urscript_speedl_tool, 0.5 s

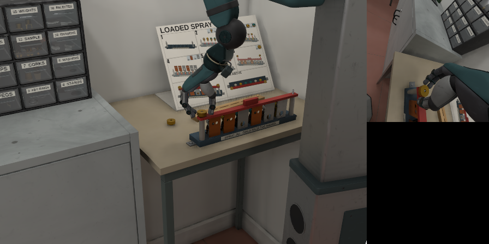R 42 445 1035, 19 98 10, -95 16 26, 35, tips 15 22 124, 24 72 125, 6 72 125. Base. Camera 551, -1 42 91, 100 2 0

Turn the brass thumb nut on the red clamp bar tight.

speedl(in_tool([0.003, 0.000, 0.000, -0.04, -0.21, -0.28]), a=5)
rq_move(163)
set_thumb([0.000, 0.000, 0.000])
set_index([0.000, 0.000, 0.000])
set_middle([0.000, 0.000, 0.000])
set_base([0.000, 0.000, 0.000])
